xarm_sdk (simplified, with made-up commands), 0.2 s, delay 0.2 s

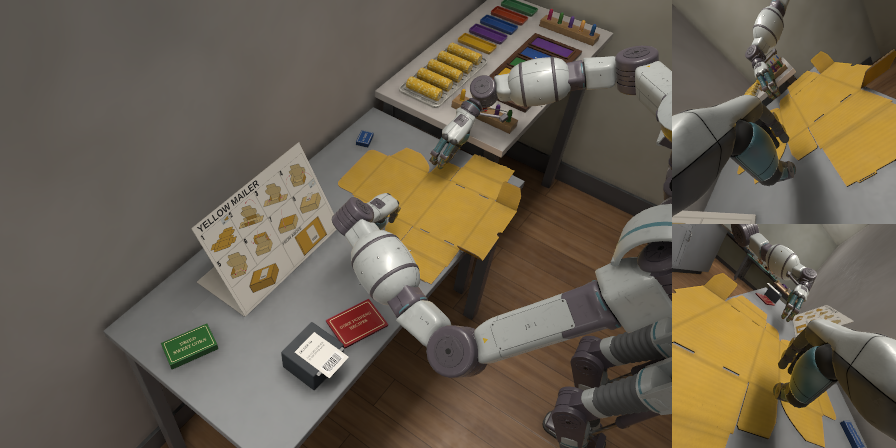R 724 -318 67, 19 31 -93, 17 93 34, 27, tips 21 34 153, 30 82 155, 6 82 155. L 763 27 74, 9 -28 -96, 12 96 -26, 37, tips 21 -29 153, 30 -87 155, 6 -87 155. Base. Camera 242 1212 1528, 33 -57 -75, -87 -50 0
right.set_servo_cartesian([723.7, -318.5, 67.4, 160.2, 7.1, 167.4])
right.set_gripper_position(193)
right.move_thumb(21.4, 34.2, 153.0)
right.move_index(29.8, 81.7, 154.7)
right.move_middle(6.0, 81.6, 154.6)
left.set_servo_cartesian([762.9, 27.1, 73.6, -164.6, 6.6, 174.7])
left.set_gripper_position(265)
left.move_thumb(21.3, -29.4, 153.3)
left.move_index(29.9, -86.8, 154.8)
left.move_middle(5.6, -87.1, 155.0)
base.move(0.0, 0.0, 0.0)

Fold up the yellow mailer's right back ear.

right.set_servo_cartesian([723.3, -318.5, 67.2, 160.2, 7.1, 167.4])
right.set_gripper_position(192)
right.move_thumb(21.5, 33.9, 153.0)
right.move_index(29.8, 81.3, 154.8)
right.move_middle(6.0, 81.2, 154.2)
left.set_servo_cartesian([704.0, -65.8, 73.1, -173.1, 5.4, 175.8])
left.set_gripper_position(320)
left.move_thumb(21.4, -25.1, 153.3)
left.move_index(29.8, -90.0, 154.8)
left.move_middle(5.6, -91.1, 155.0)
